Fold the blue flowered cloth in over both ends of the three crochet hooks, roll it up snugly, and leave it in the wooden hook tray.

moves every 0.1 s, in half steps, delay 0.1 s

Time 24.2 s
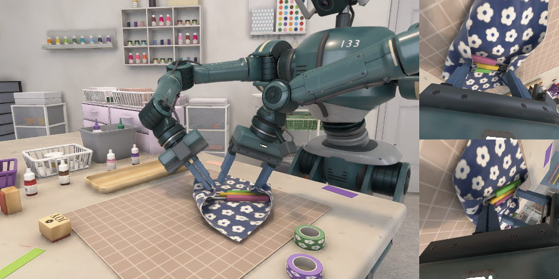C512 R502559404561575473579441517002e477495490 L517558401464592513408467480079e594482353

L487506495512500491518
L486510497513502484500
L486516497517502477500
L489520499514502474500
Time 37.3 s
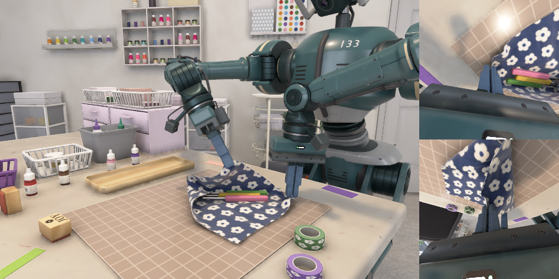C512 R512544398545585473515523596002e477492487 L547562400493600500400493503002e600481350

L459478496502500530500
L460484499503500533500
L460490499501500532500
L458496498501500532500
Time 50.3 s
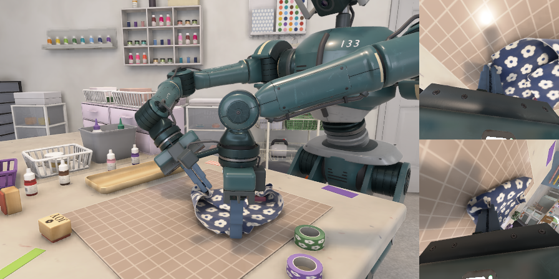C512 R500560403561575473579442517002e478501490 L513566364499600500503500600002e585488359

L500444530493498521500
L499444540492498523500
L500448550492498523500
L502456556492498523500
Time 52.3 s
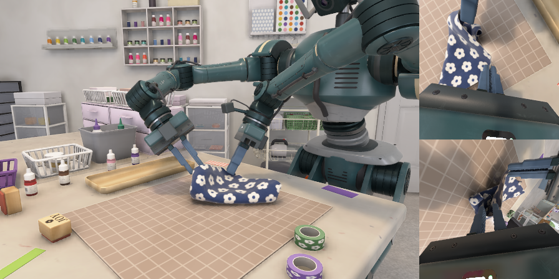C512 R493549409560577477580445523017e476495495 L514558423455588485496515599002e572477372

R469480511497472514540 L499520506
R471480507496474516540
R474486506495474513540
R477486506496476512500
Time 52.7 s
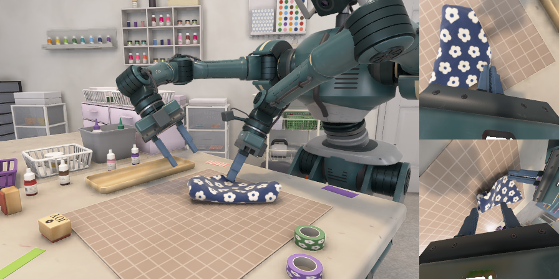C512 R486544412554583486579455541053e476490492 L514563424455588485496515599002e570480374

R486492501498486508500
R496498500
hold
hold
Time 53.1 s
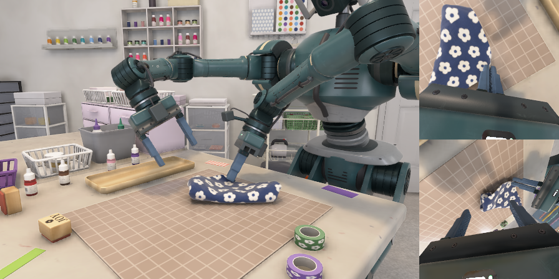C512 R483542413551585490576460551084e477489490 L514563424455588485496515599002e570480374

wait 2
L501500503500498500510
L502500505500498500516
L501500510
L500500513
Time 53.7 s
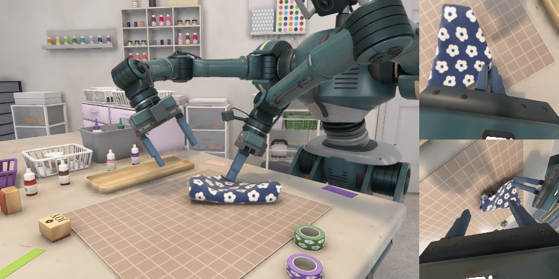C512 R483542413551585490576460551084e477489490 L515562425455588484495515599012e570480374

L501496519
L502488522
L506466514
L509444500
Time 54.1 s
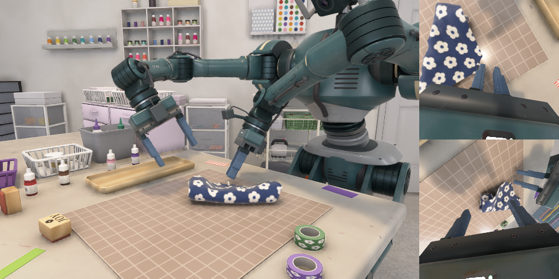C512 R483542413551585490576460551084e477489490 L515561429455588484495515599018e569480376

L505434469
R503500499499498502500 L504436438
R515502497498488508500 L510450419500502496500
R528504495495476513500 L518466412502502492500e570470442
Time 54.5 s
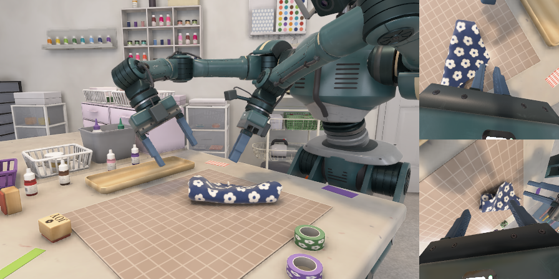C512 R483542413551586490576461551084e477489490 L516548423455588484495515599018e575472370

R533506493494470515500 L532480411505502487500
R532506492496470516500 L544486410505502482500
R533506490496472516500 L550490411506502480500
R534506491494472515500 L553490415507502479500
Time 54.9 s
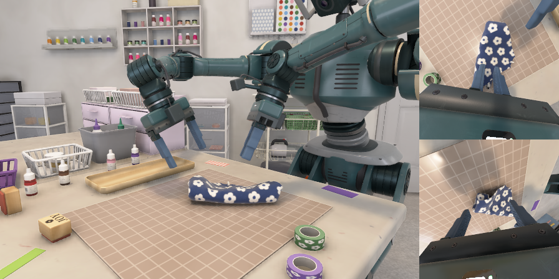C512 R490543411542591497568471567084e477487487 L523542403463592488498512599018e592467358

R533506493494470515500 L553490415505500478500
R532506492494470515500 L552490412505500478500e569498474
R532506492494472515500 L554492413507502479500e566498479
R533504490494472515500 L553490415507502479500
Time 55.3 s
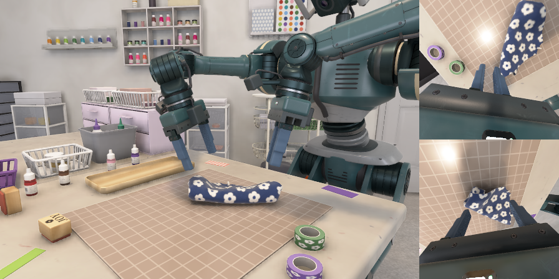C512 R497544409531595501554481582084e478486484 L535540384479597493500507600018e608468350

R533504490496472516500 L553490415505502478500
R533506490496470516500 L548492419504502480500
R533506490494470515500 L541492433504502484500
R531504489494472515500 L530494453504502488500
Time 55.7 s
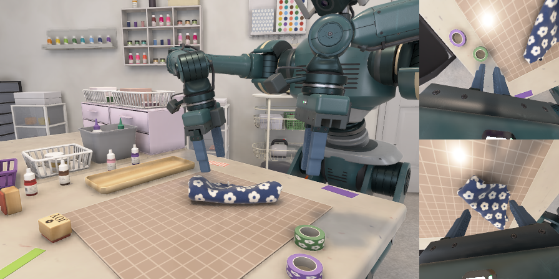C512 R504546407519598503536490593084e480484479 L546538365494600498502502600018e620469346

R531504489494472515500 L516496475
R533506490494472515500e512486474 L504500493499500497500
R530506491495472513500
R527504492495474513500
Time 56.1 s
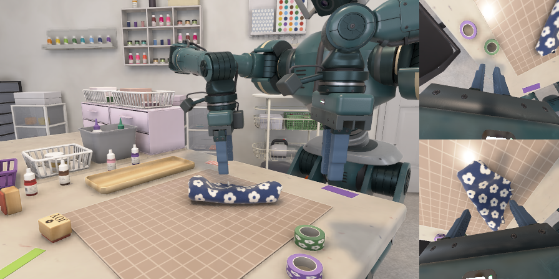C512 R511547405506600502515498599084e482482474 L550537359500600500503500600018e624470346

R516502495498486508500
R505500498
R500500500500500500500
hold
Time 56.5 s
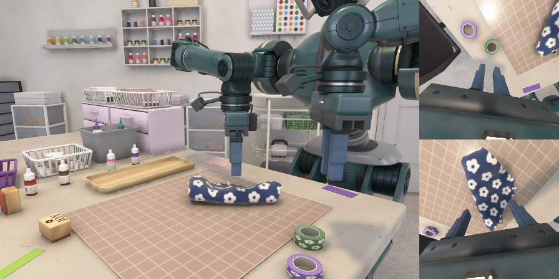C512 R515547404500600500503500600084e483481471 L550537359500600500503500600018e623470346

R501504498
R499520488
R500538479500498500500
R500544484
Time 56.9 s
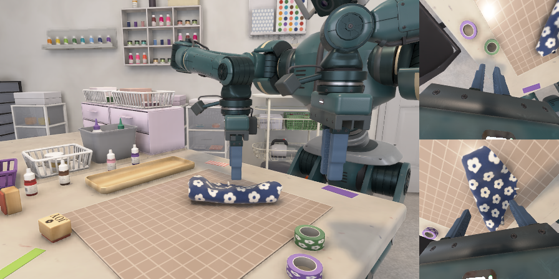C512 R515550402500600500503500600084e484482470 L550537359500600500503500600018e623470346

R500544496
R501540507
R501538510
R501534507
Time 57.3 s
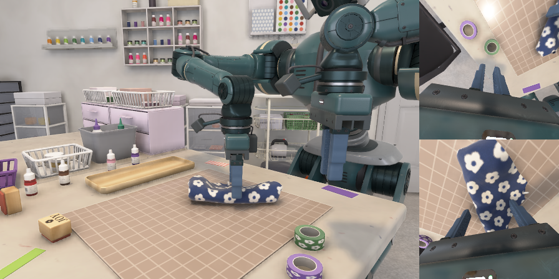C512 R515560402500600500503500600084e484487468 L550537359500600500503500600018e623470346

R500532504
R499518502
hold
R500500500
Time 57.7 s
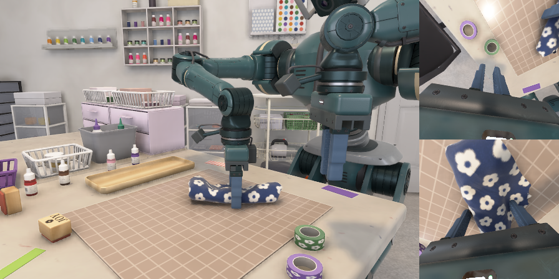C512 R515565402500600500503500600084e484490468 L550537359500600500503500600018e623470346

R500500500500500500460
R500500500500500500460
R500500500500500500460
R500500500500500500460
R500500500500500500490
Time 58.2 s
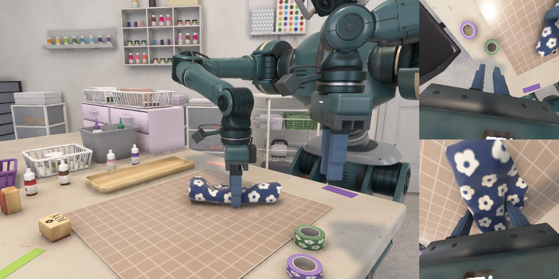C512 R515565403500600500503500600065e484490468 L550537359500600500503500600018e623470346

R500500500500500500490
R500500500500500500490
R500500500500500500490
R500502500500500500490
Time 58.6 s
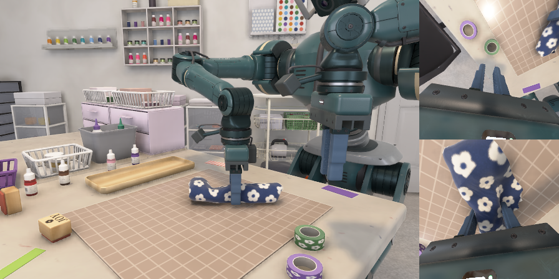C512 R515565403500600500503500600046e484490468 L550537359500600500503500600018e623470346

R500502500500500500490
R502508505501500498490
R502508505501500498490
R502510505503500499490
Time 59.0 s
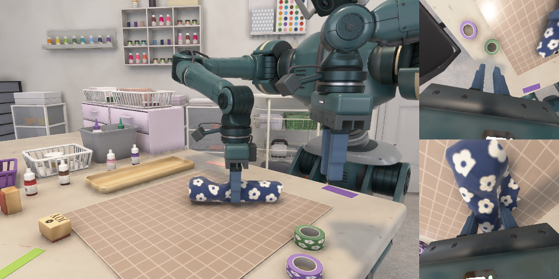C512 R515564402500600499503501600041e484490468 L550537359500600500503500600018e623470346

hold
hold
hold
hold
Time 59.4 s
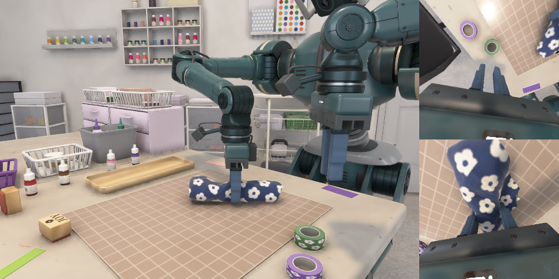C512 R515564402500600499502501600041e484490468 L550537359500600500503500600018e623470346

hold
hold
hold
hold
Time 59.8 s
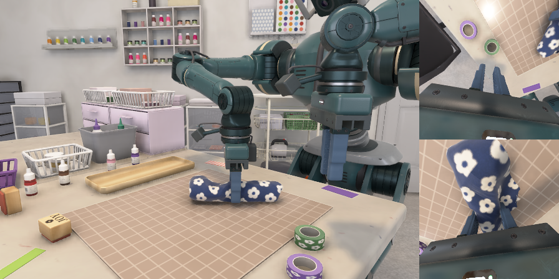C512 R515564402500600500503500600041e484490468 L550537359500600500503500600018e623470346

hold
hold
hold
hold
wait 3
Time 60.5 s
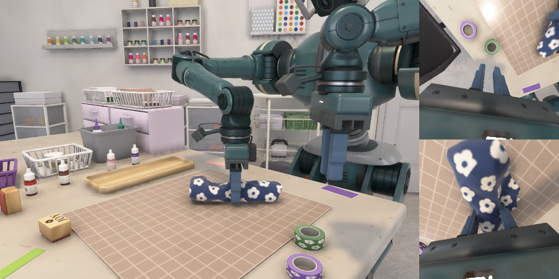C512 R515564402500600500503500600040e484490468 L550537359500600500503500600018e623470346

hold
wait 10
R500506500
R500504500
R500498500
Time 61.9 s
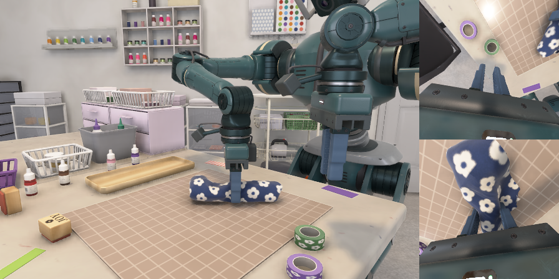C512 R515564402500600500503500600040e484490468 L550537359500600500503500600018e623470346

R500492500
R500486500
R500486500
hold
